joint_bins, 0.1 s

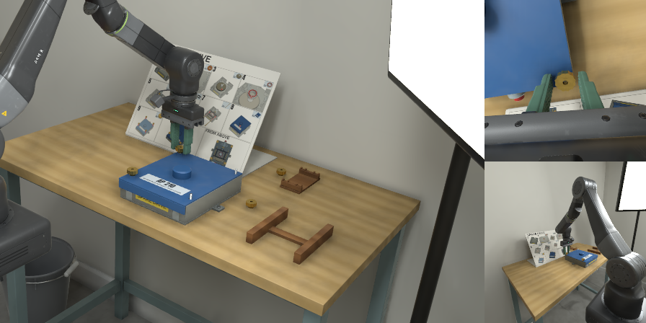R joints 12 43 81 0 56 -5, 565 -173 72, 0 -1 -100, 11 99 -1, 34. Torso joints 467. Base. Camera -645 -1076 716, 79 46 -41, 54 -84 9

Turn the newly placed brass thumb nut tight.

128 128 128 129 128 84 78 128 128 128 128
